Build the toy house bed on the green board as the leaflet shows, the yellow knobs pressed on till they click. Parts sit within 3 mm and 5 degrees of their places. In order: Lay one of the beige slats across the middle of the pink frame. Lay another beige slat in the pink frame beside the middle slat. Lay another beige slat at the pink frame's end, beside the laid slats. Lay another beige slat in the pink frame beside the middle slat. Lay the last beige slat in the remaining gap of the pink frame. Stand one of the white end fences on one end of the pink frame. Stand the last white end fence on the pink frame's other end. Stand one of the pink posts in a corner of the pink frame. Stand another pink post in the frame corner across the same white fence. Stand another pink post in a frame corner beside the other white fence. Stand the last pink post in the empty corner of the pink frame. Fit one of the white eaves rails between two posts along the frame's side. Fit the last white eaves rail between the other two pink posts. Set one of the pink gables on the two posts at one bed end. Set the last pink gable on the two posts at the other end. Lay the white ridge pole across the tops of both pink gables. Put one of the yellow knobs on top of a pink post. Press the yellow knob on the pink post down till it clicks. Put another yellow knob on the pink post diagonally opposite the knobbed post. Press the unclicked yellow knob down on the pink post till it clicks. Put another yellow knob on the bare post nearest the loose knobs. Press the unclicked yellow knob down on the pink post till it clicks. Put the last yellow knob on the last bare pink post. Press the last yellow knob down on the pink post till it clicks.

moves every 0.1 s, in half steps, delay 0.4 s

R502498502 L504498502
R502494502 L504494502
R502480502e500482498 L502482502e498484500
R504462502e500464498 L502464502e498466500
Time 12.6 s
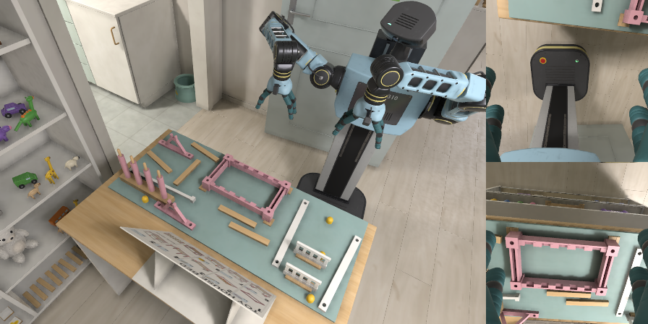C548 R537667470500600500591500458112t519434631i519566631m481566631r481434631e535625546 L596652421500600500409500541111t519566631i519434631m481434631r481566631e671612424

R504444502e500446498 L502444502e496450502
R504434502e502438498 L504432502e496444504
R504434500e502440498 L504434502e496444502
R504440500e500442498 L504440500e498446500
R502444500e500444498 L504446500e498446500
R502448500e498448500 L502450500e498446500
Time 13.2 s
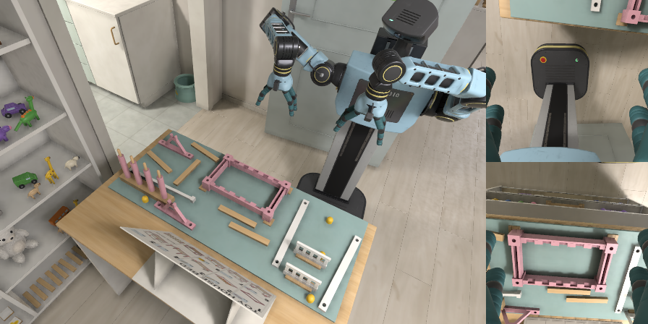C548 R537661470500600500591500458112t519434631i519566631m481566631r481434631e536618546 L596646421501600500409500541111t519566631i519434631m481434631r481566631e671605425

R502458502e496452500 L504460502e500448496
L504474502
L504488502
hold
hold
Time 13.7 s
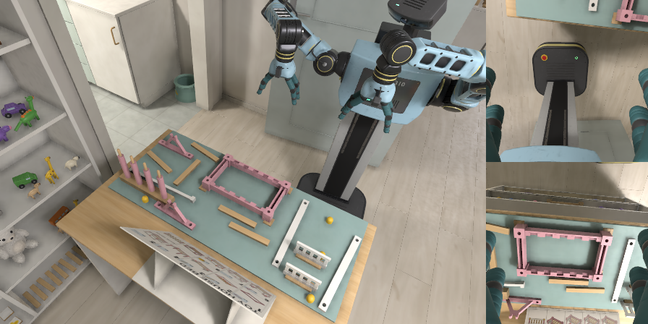C548 R537649470500600500591500458112t519434631i519566631m481566631r481434631e536606545 L596634421501600500409500541111t519566631i519434631m481434631r481566631e671594425

hold
L500500506504500504500
L493504516512502509500
L481506533527502517500e507512484
L470506549541502528500e515518475
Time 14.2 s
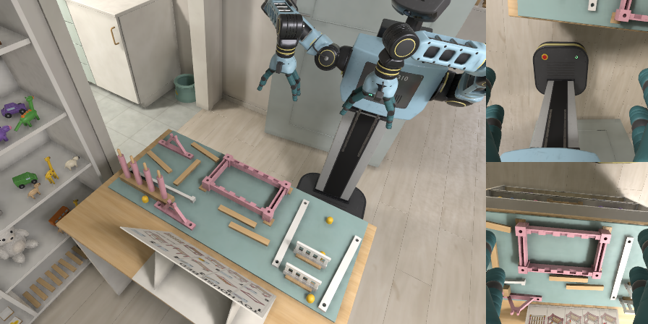C548 R537647470500600500591500458112t519434631i519566631m481566631r481434631e535605546 L596632421501600500409501541111t519566631i519434631m481434631r481566631e671592424

L459498568558500540500e523526465
L451480582576496549500e530536455
L446452586592490556500e538546448
L443418578607478564500e546556442
L444380554621464565500e555568438
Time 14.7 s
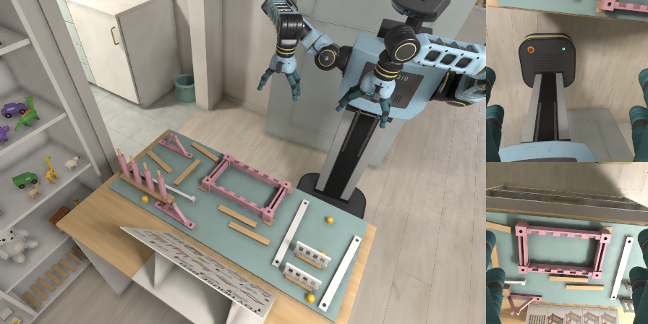C548 R537647470500600500591500458112t519434631i519566631m481566631r481434631e535605546 L592633427490598515410484541111t519566631i519434631m481434631r481566631e673594421

L450348512635450562500e563578437
L460332458644436554500e570584443
L470336401652424540500e570584451
L480366349655416522500e570582461
L492418308658412501500e571578469
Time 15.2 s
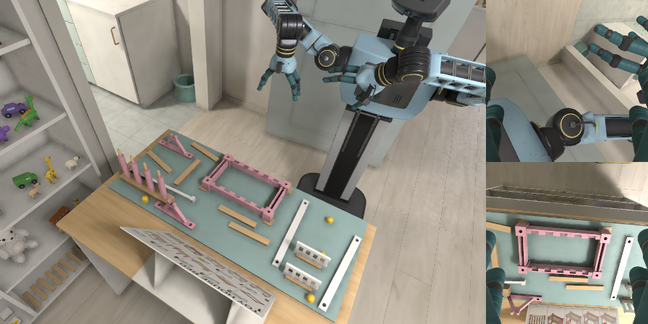C548 R537647470500600500591500458112t519434631i519566631m481566631r481434631e535605546 L577615444445547569429430491111t519566631i519434631m481434631r481566631e683605410

L505490288657412479500
L506556312644418458500
L499600372622426439500e526530493
L492624440595436424500e498498500
L500644494574444411500e480476505
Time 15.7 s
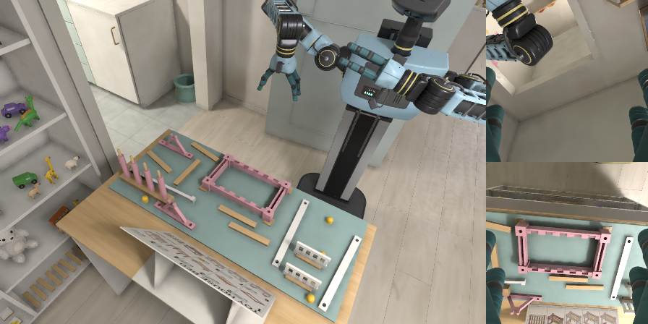C548 R537647470500600500591500458112t519434631i519566631m481566631r481434631e535605546 L572589419411476539467473409111t519566631i519434631m481434631r481566631e697620402

L523656529560452403500e474462509
R502498502 L556662550550458398500e474458511
L594658550542462394500e480464511
L633650528536466394500e496486504
L668638501534472397500e518512497
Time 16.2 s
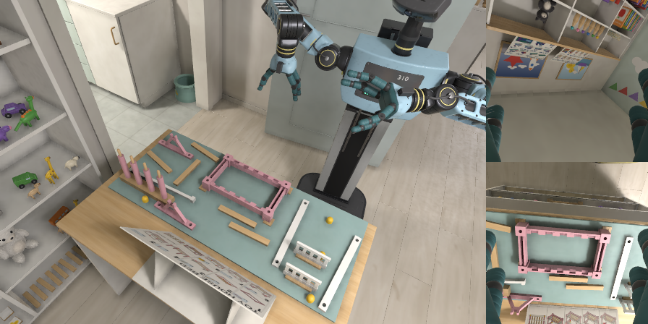C548 R537647470500600500591500458112t519434631i519566631m481566631r481434631e535605546 L571614398404520479528549418111t519566631i519434631m481434631r481566631e698621402

L690624484534478402500e536534493
L694606486534486410500e544544492
L684584496535494418500e542542494
L664560507533500429500e536538496
L639542512530504441500e528530499
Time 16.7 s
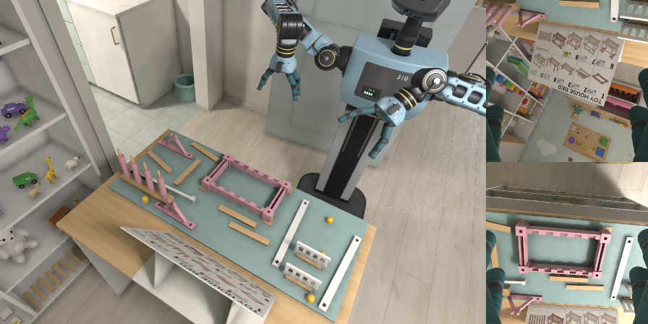C548 R537647470500600500591500458112t519434631i519566631m481566631r481434631e535605546 L594643403442577474572534440111t519566631i519434631m481434631r481566631e701620403

L611526511524506453500e522526499
L581516511517504465500e512518499
L552510506511504476500
hold
L512502501
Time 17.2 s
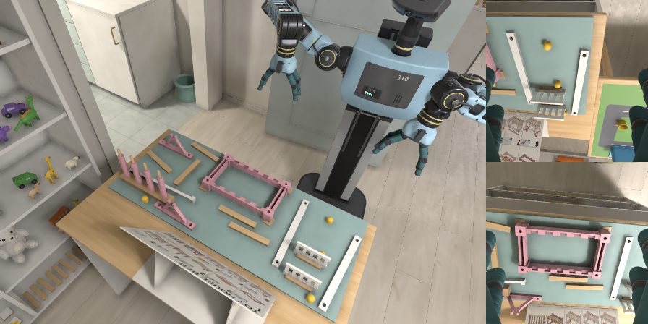C548 R537647470500600500591500458112t519434631i519566631m481566631r481434631e535605546 L631659403490599495584506447111t519566631i519434631m481434631r481566631e709628402

hold
hold
hold
hold
L504498504
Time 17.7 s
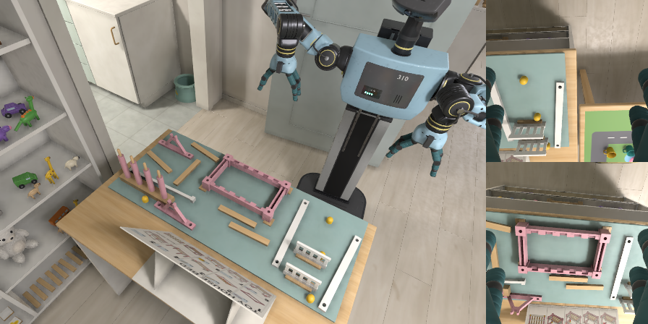C548 R537647470500600500591500458112t519434631i519566631m481566631r481434631e535605546 L637661404500600500584500445111t519566631i519434631m481434631r481566631e710629402

hold
hold
L504498502
hold
hold
hold
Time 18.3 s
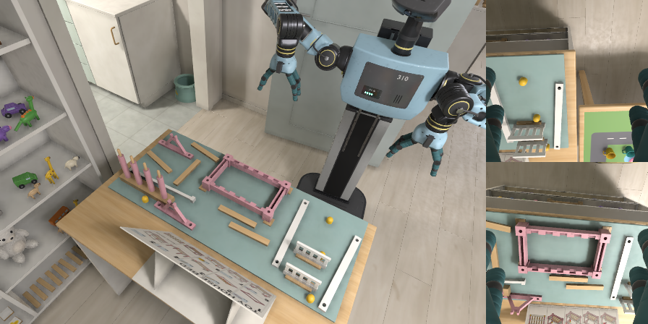C548 R537647470500600500591500458112t519434631i519566631m481566631r481434631e535604546 L638660404500600500584500445111t519566631i519434631m481434631r481566631e710629402

R504500502
R510502500498496494500
R522504495493490486500e500504504
R536508491487484475500e500508508
R551508484480476463500e502508512
R567506479472470451500e501514516
R581498471462466442500e499520518
R590484460449466434500e499526522
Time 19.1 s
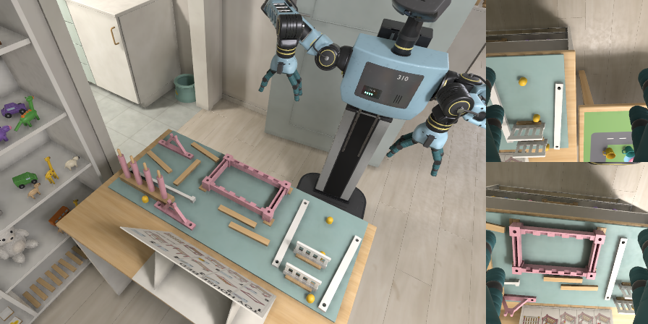C548 R540647469507600497592493463112t519434631i519566631m481566631r481434631e535605546 L638660404500600500584500445111t519566631i519434631m481434631r481566631e710629402

R592464450435470427500e499530522
R588440438421476421500e497536524
R571414429409488420500e495544526
R543392422401504420500e495546524
R503378418397524422500e495550524
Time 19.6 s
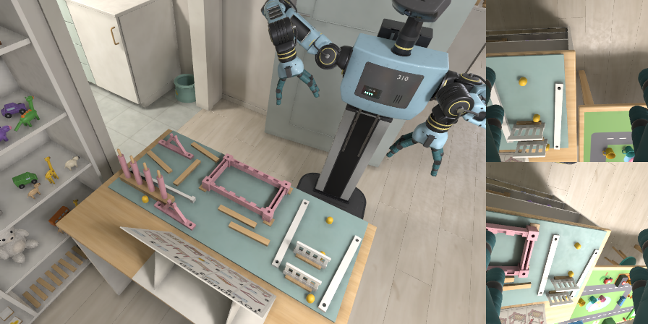C548 R556646462548585478586449492112t519434631i519566631m481566631r481434631e535609550 L638660404500600500584500445111t519566631i519434631m481434631r481566631e710629402

R456378416401546424500e495552522
R408396416411570430500e493560516
R367436420433588435500e493562514
R339492425462600442500e492560510
R333560433496600448500e492556506
